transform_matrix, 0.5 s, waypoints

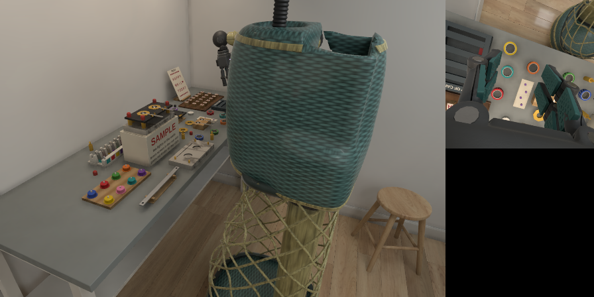R 463 -586 1085, -25 -2 -97, -7 100 0, 62. Base. Camera -202 945 1575, 36 -79 -49, -91 -42 2
matrix: -0.966 -0.068 -0.250 0.463 -0.066 0.998 -0.017 -0.586 0.250 0.000 -0.968 1.085; gripper: 0.062
base: 0.000 0.000 0.000

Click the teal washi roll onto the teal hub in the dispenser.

matrix: -0.682 -0.215 -0.699 0.489 -0.151 0.977 -0.153 -0.592 0.716 0.001 -0.698 0.988
